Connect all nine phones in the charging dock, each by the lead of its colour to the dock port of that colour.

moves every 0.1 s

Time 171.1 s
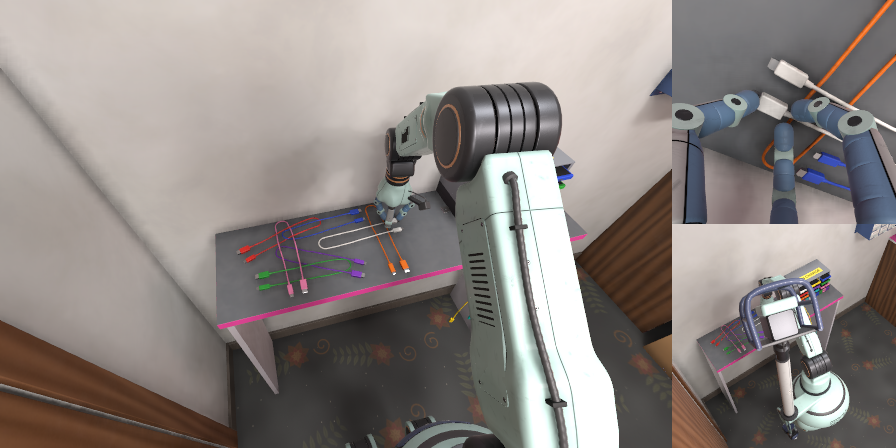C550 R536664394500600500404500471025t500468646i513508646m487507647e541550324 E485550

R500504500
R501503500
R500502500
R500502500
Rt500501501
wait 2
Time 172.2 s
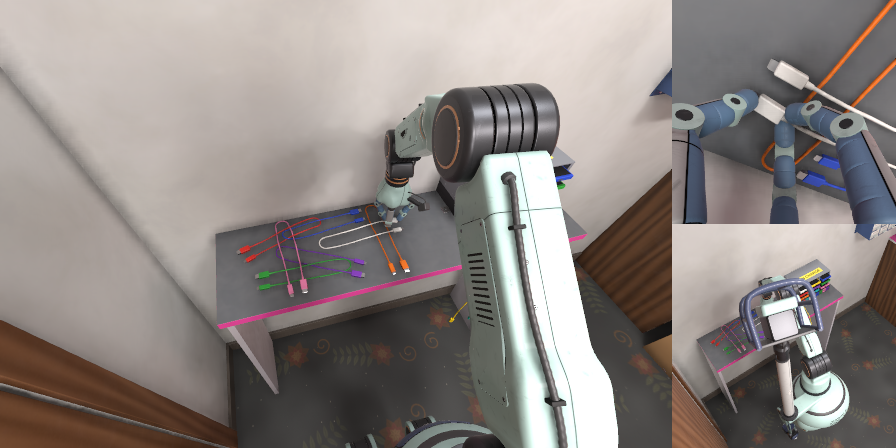C550 R536665394500600500404501471018t500467647i507505645m493505646e541551325 E485550

Rt500501498i484489490
Rt500504498i483489489m512493493
Rt500508498i482490487
Rt500513498i481491485
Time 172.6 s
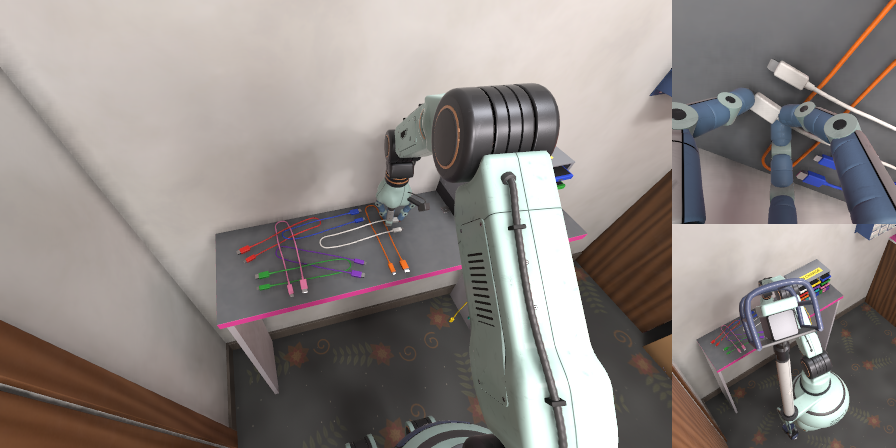C550 R536665394500600500404501471015t500464646i504501644m493501645e541551325 E485550

Rt500517498i481492485
hold
Rt500504500i498500499
Rt500505498
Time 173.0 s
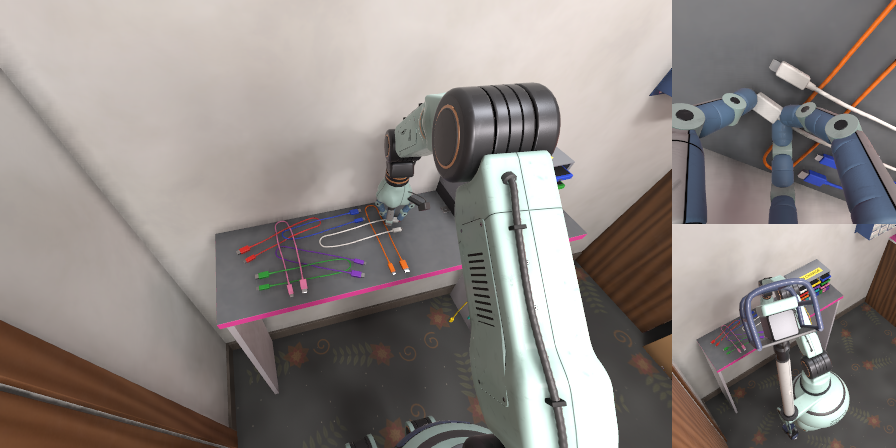C550 R536664394501600501404501471015t500466648i505502645m494502645e541551325 E485550

Rt500506497
R500501500t500509496i494498496
R501498500t500511495i492497494
R501496500t500513495i489496492
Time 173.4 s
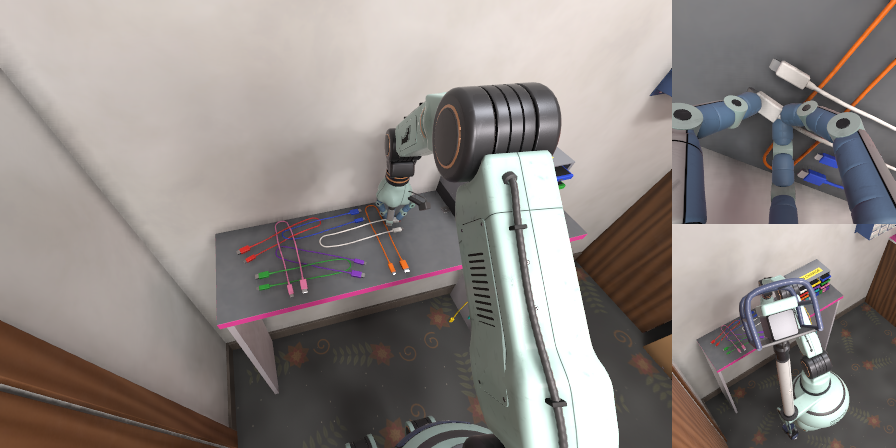C550 R536664394500600500404501471011t500471644i506502644m495502645e541550324 E485550

R501496500t500509498i492498495
Rt500506501i495499498
hold
R500499500
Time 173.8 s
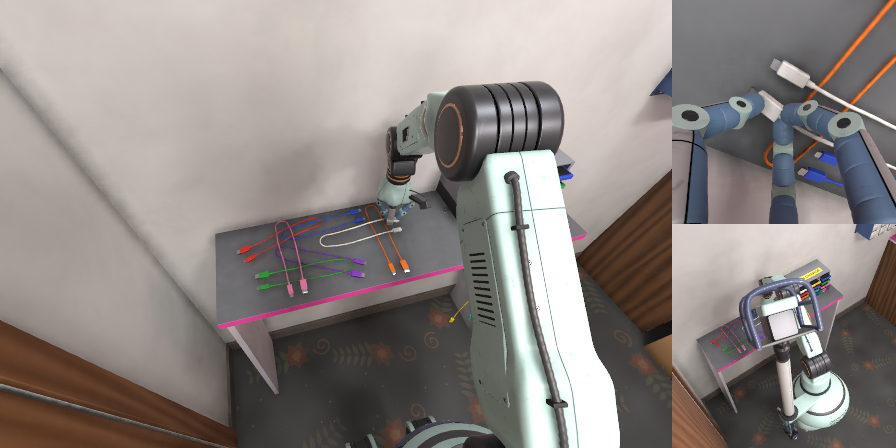C550 R536663394500600500404500471010t500473646i506502644m495502645e541550324 E485550

Rt500493501i494499498
Rt500489500i491498496
Rt500486500i492499497
Rt500501500i495500498
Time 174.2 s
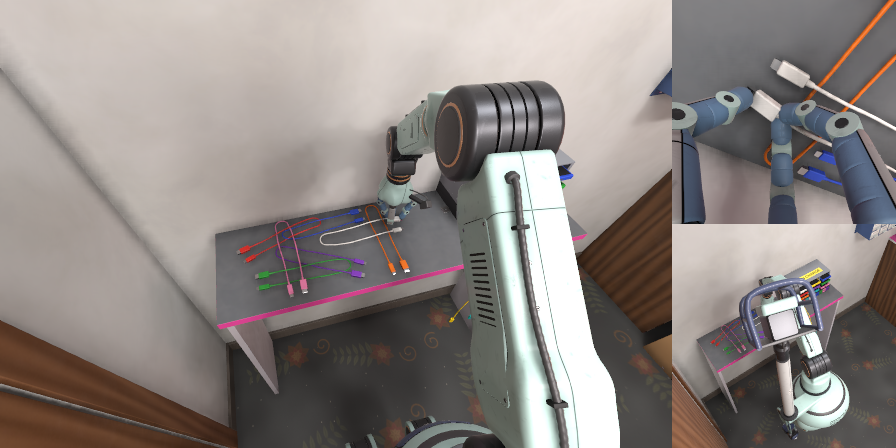C550 R536663394500600500404500471017t500461647i506500644m495500645e541550324 E485550

Rt500508504i496501499
Rt500508504
Rt500508504
Rt500508503
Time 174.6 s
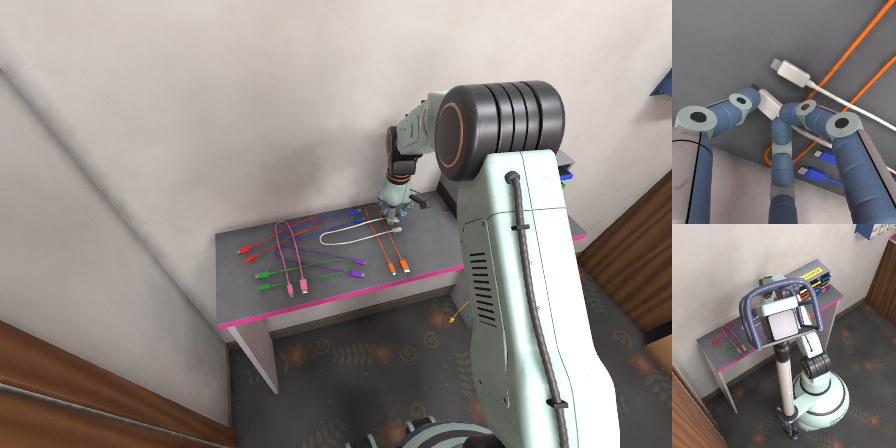C550 R537663394500600500404500471012t500469652i506501644m495501645e541550324 E485550

Rt500511501
Rt500512499
R499503500i494500497m511495493
Rt500509498i490498494m511493492
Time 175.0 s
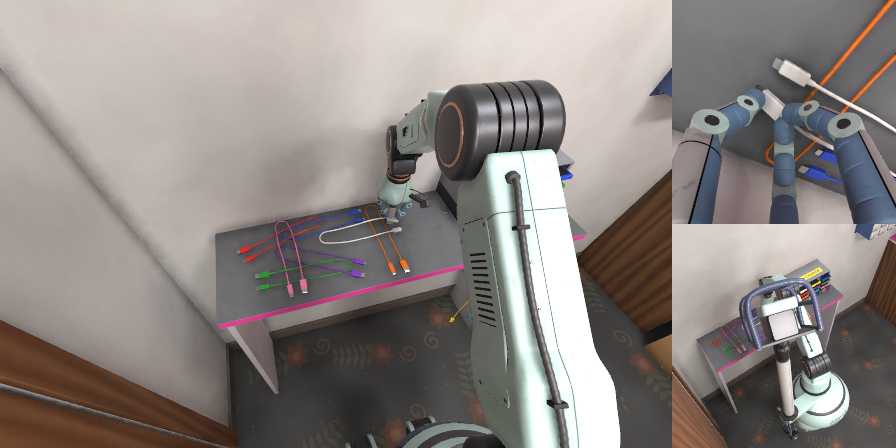C550 R537662394501600501404501471011t500473653i507503645m496503645e541549324 E485550

Ri487496492
hold
Ri496498498
hold
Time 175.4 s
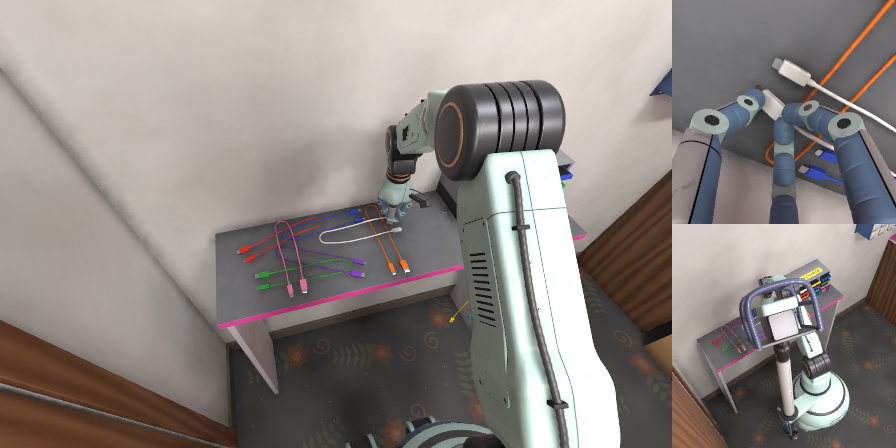C550 R537662394501600501404501471011t500473653i507503645m496503645e541549324 E485550

hold
R499498500i492497496
R499493500i488496493
R500490500i485496492
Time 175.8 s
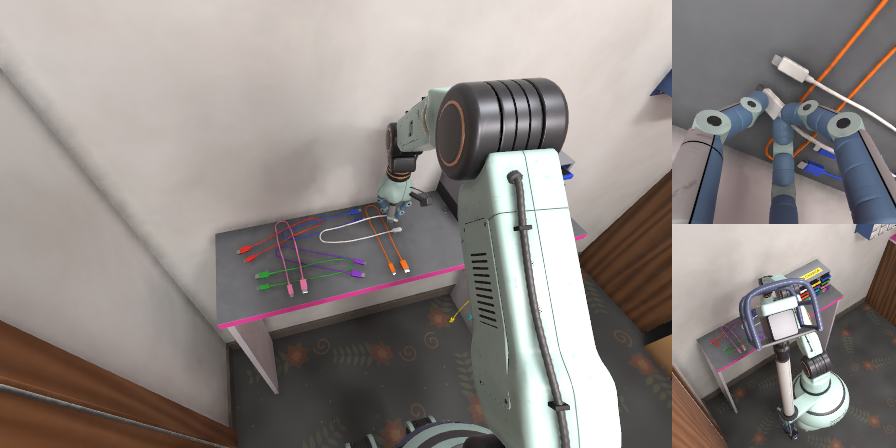C550 R536660394500600500404500471008t500476653i506502645m495502645e541549323 E485550

R501488499i496499498
R500492500t500507499
Rt500509499
R500500500i492498496
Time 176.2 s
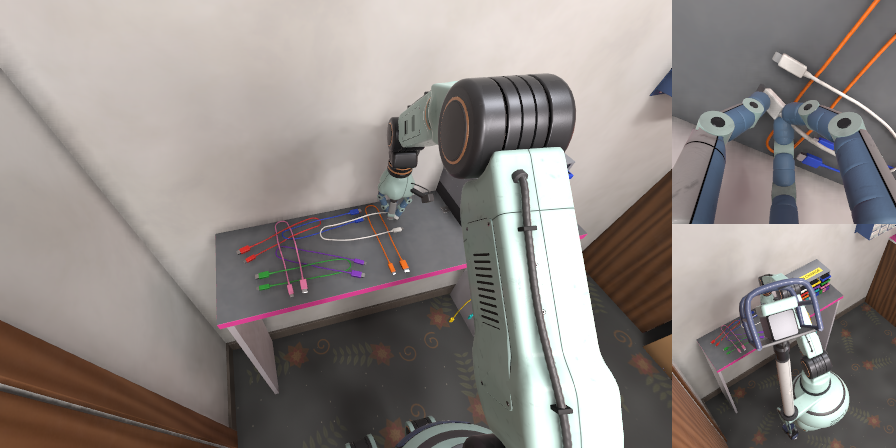C550 R536657394500600500404500471007t500478653i507503645m496502645e542547322 E485550

Rt500508499i488497494
Rt500498500i485496492
Rt500491498i484496491
Ri484495490
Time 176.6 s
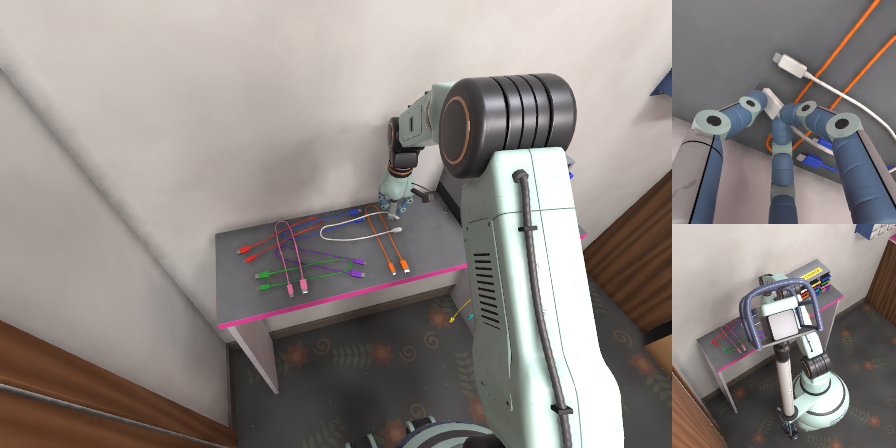C550 R537657394500600500404500471009t500473652i505501644m495500645e542547322 E485550

Rt500491498i492499496
Rt500490498i495501498
Rt500488498i496501498
Rt500499500i496502499
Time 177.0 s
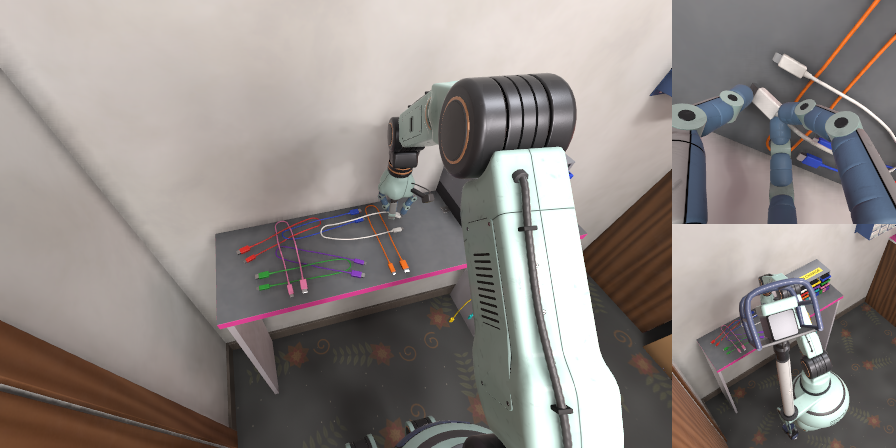C550 R537657394500600500404500471018t500460650i506499644m495499644e542547322 E485550

Rt500510499
Rt500515498i496502499
Rt500512497
Rt500509497
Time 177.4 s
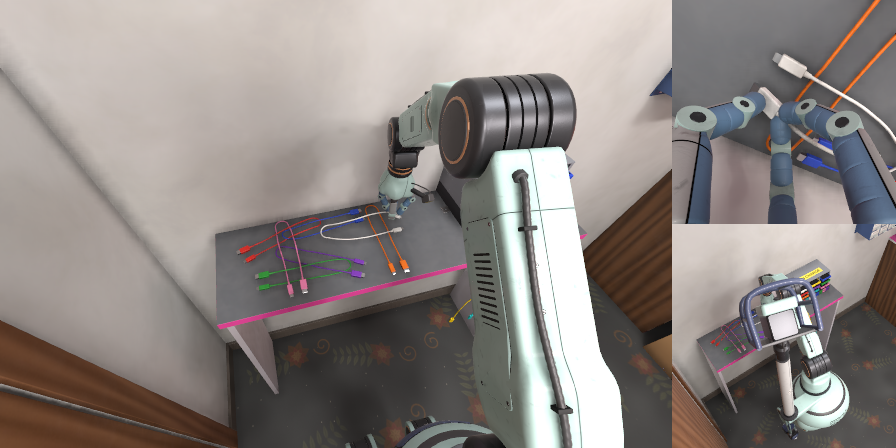C550 R537657394500600500404500471009t500474648i507500644m496499644e542547322 E485550

Rt500510497
Rt500511496
Rt500514497
Rt500509501i494500498
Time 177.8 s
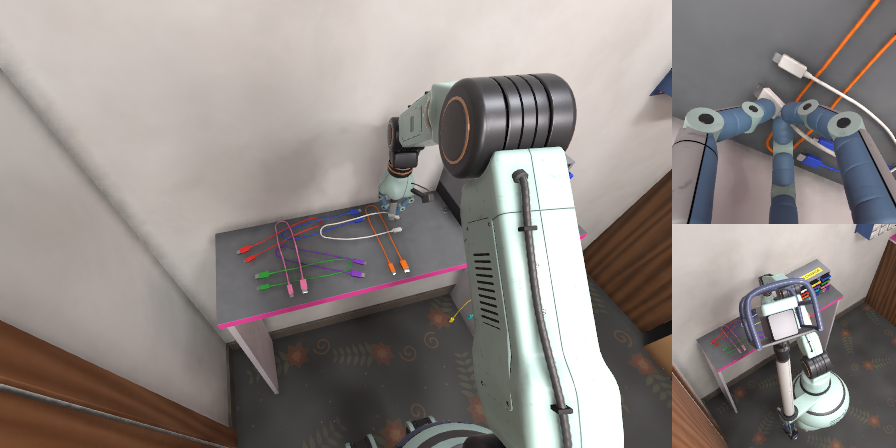C550 R537657394500600500404500471003t500484646i507502645m496502645e542547322 E485550

Rt500505503i490500496
Rt500503502i486497493m511492491
Ri484496491m511490491
Ri484495490m512490490
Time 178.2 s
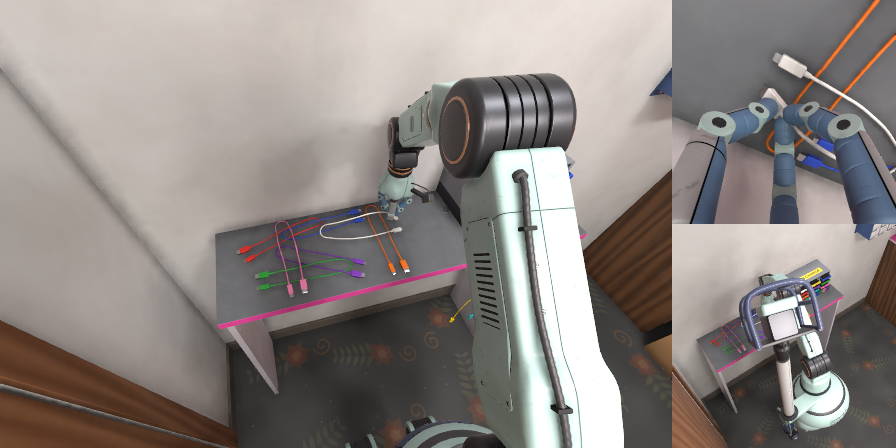C550 R537657394500600500404500471003t500485650i506504645m495503646e542547322 E485550

Ri484494490
hold
hold
hold
R500486500501500500500
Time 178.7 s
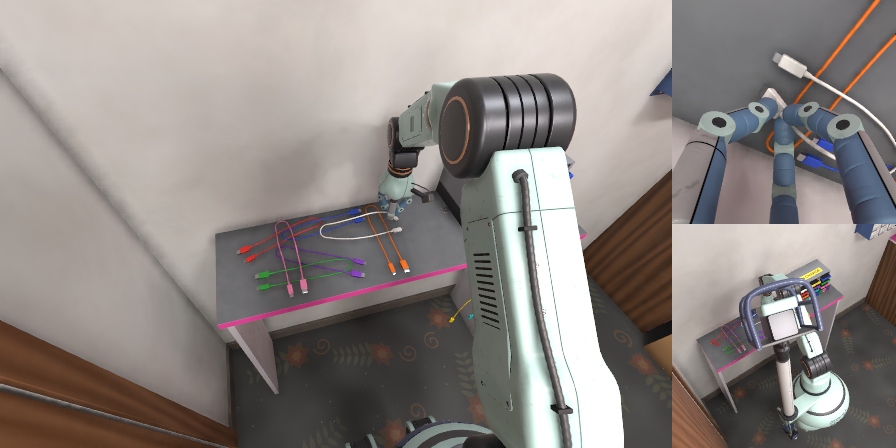C550 R537657394500600500404500471003t500485650i506504645m495503646e542547322 E485550

R500472500
R500462500502500500500
R500456500504500501500
R500453500504500501500
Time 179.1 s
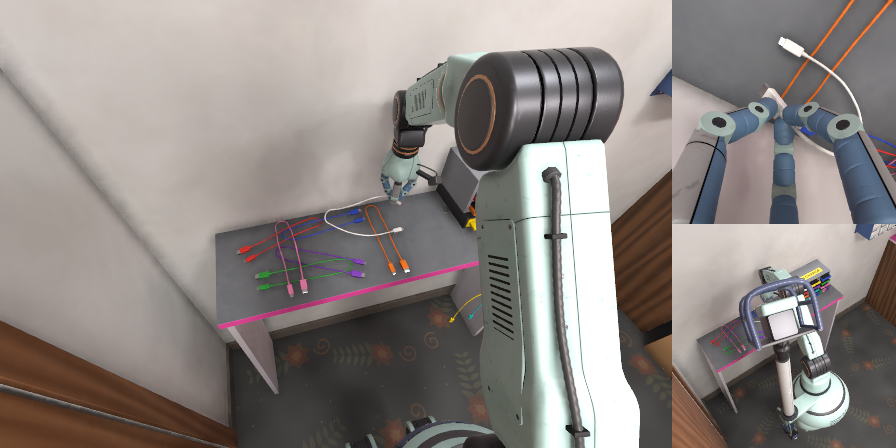C550 R537639394499600505404501471003t500485650i506504645m495503646e542539315 E485550

R500452500504500500500
R500453500505500500500
R499453500505500501500
R500453500505500501500
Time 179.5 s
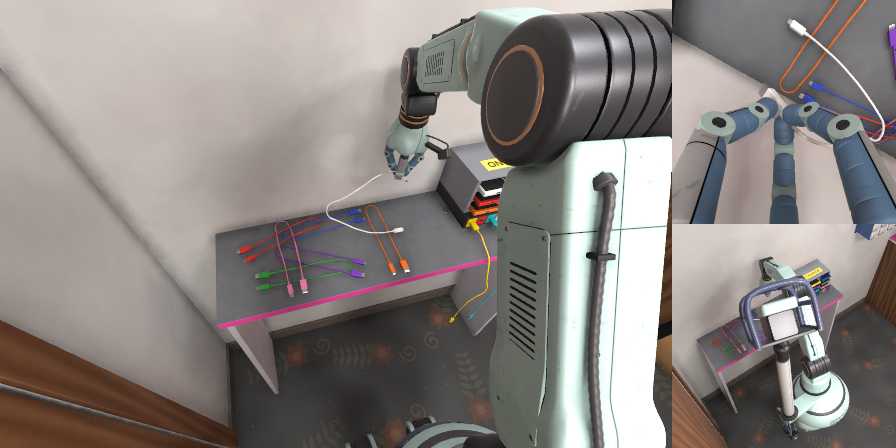C550 R536618394499599513404502471003t500485650i506504645m495503646e543529306 E485550

R500452500505500500500
R500453500505500500500
R500453500505500501500
R500454500505500501500
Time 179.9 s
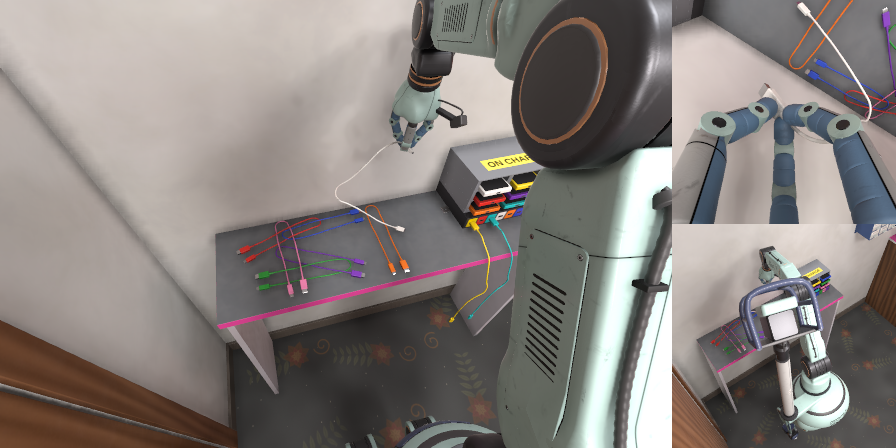C550 R537597394498598520404504471003t500485650i506504645m495503646e544523297 E485550

R500453501505500500500
R500453500504500500500
R500453500504500501500
R500453500504500501500
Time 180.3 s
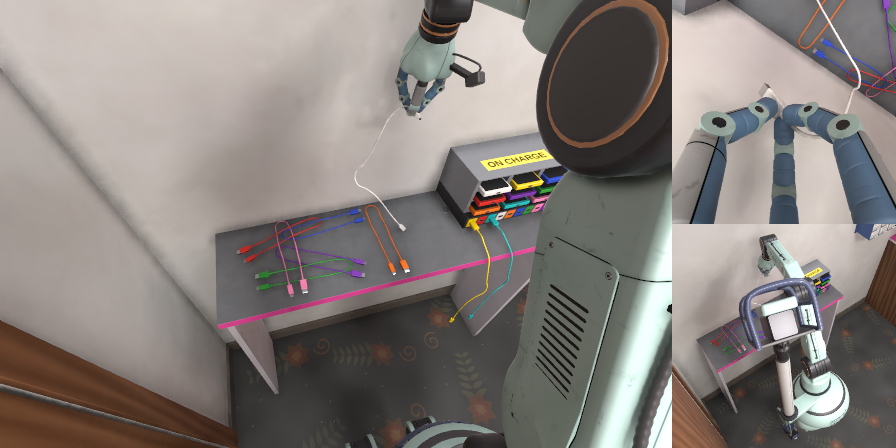C550 R537576394497596527404505472003t500485650i506504645m495503646e544520291 E485550

R500454501504500500500
R500453501503500500500
R500454501
R500459501
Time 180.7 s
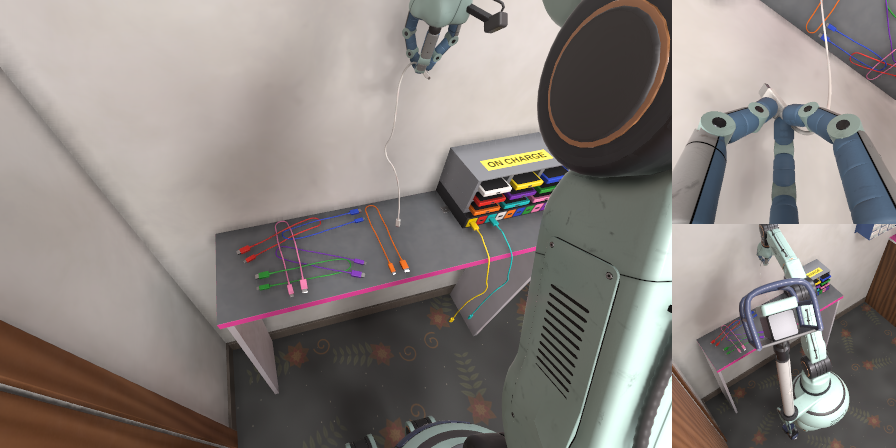C550 R536556394497595531404506472003t500485650i506504645m495503646e544520291 E485550

R500467501500500500500
R500481500
R500494500
hold
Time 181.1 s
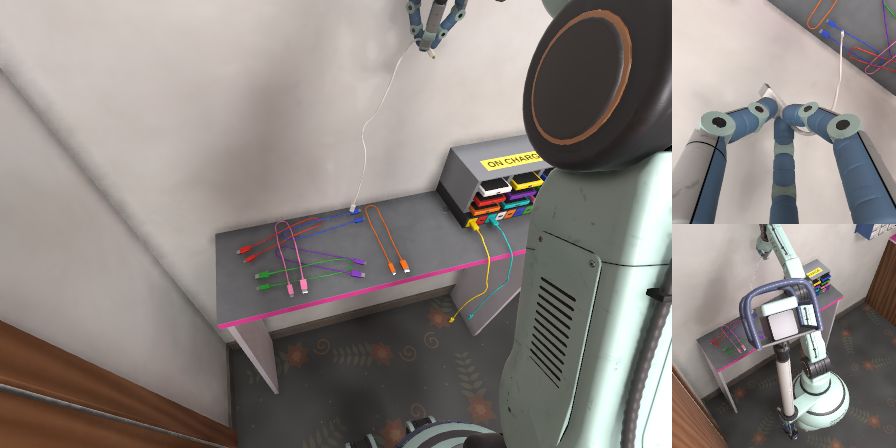C550 R536549394497595531404506472003t500485650i506504645m495503646e544522295 E485550

hold
hold
hold
hold
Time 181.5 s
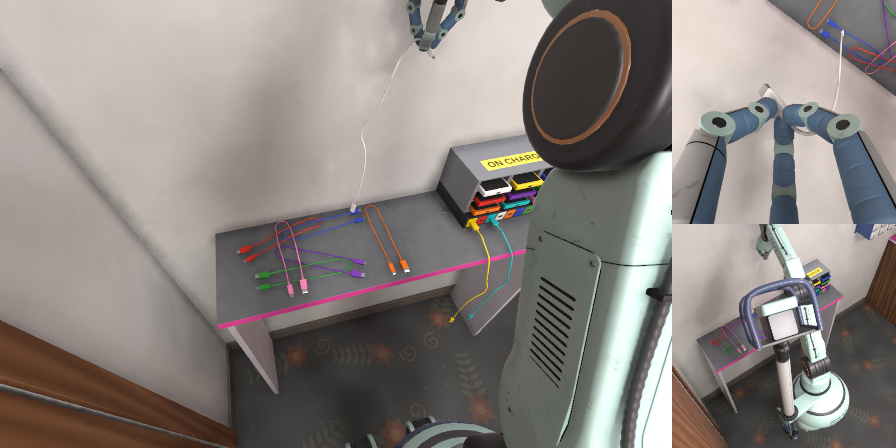C550 R536549394497595531404506472003t500485650i506504645m495503646e544522295 E485550

hold
hold
hold
hold
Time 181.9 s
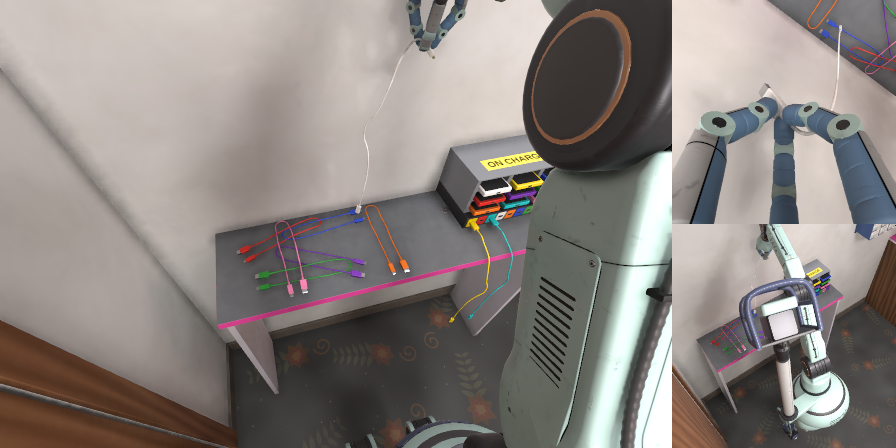C550 R536549394497595531404506472003t500485650i506504645m495503646e544522295 E485550

hold
R509494502502504502500
R520489503504509504500
R534490498503515506500
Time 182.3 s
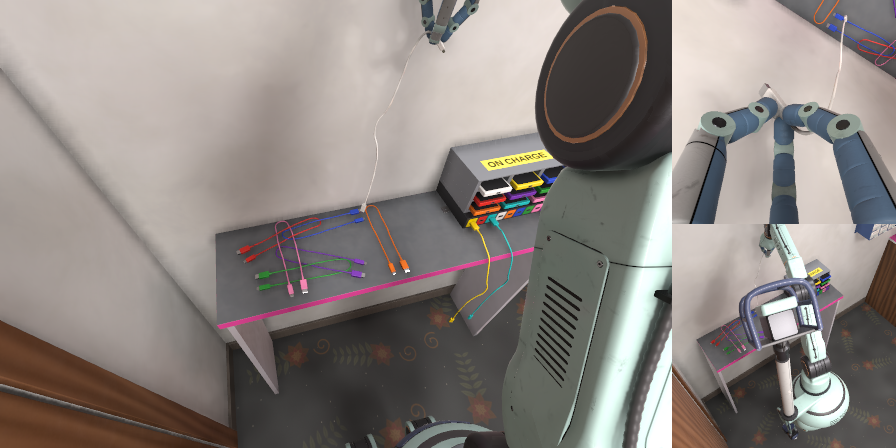C550 R542546395496594534402503481003t500485650i506504645m495503646e546521294 E485550

R544494490501520508500
R548497482500524510500
R548498475500526512500
R545498472500527513500
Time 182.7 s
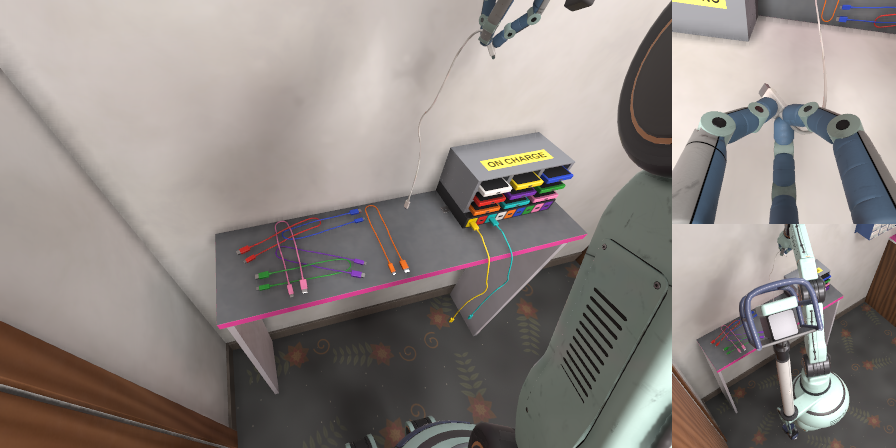C550 R563545386493593537403486517003t500485650i506504645m495503646e551516285 E485550

R543498472501527512500
R540499473501527512500
R537500474501526513500
R536500475502526513500
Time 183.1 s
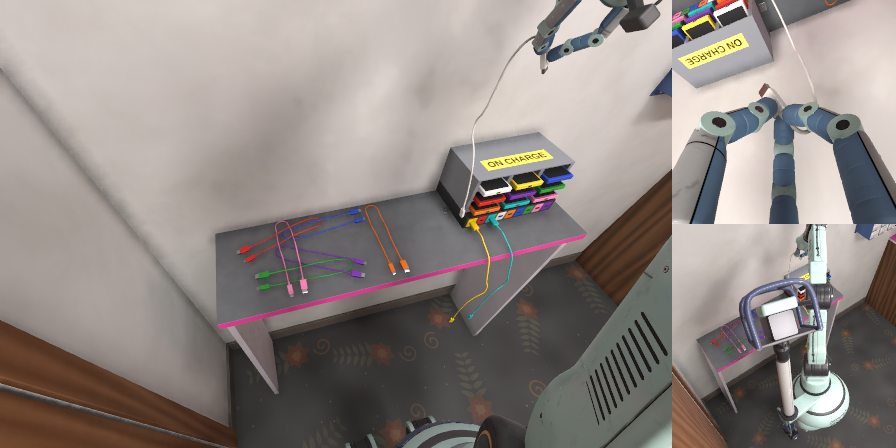C550 R580544375490590542422467553003t500485650i506504645m495503646e553512274 E485550

R535500476502527512500
R534501476502527512500
R534501478503527513500
R533502479503526513500
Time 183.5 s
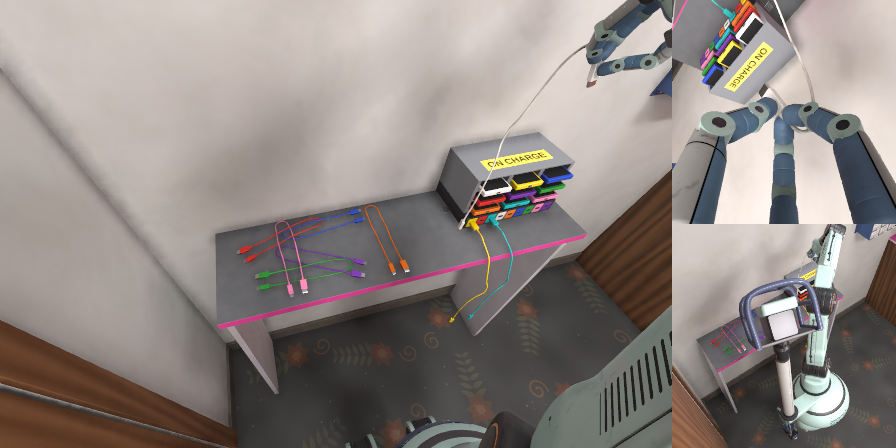C550 R595545365491586550457451576003t500485650i506504645m495503646e552510266 E485550

R533503480503526513500
R532504480504526513500
R533505481504526513500
R533507483504525514500
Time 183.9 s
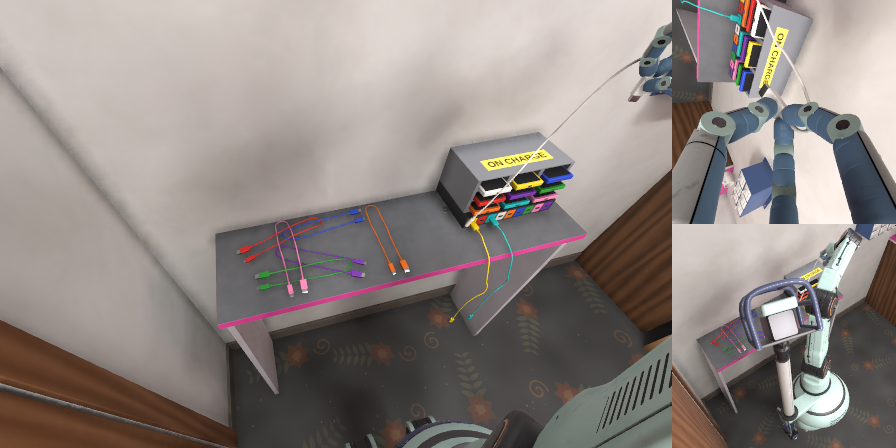C550 R610546357494581558500442582003t500485650i506504645m495503646e551509263 E485550

R533510486505525515500
R531515489504524516500
R529520492503523518500
R524527494503522520500
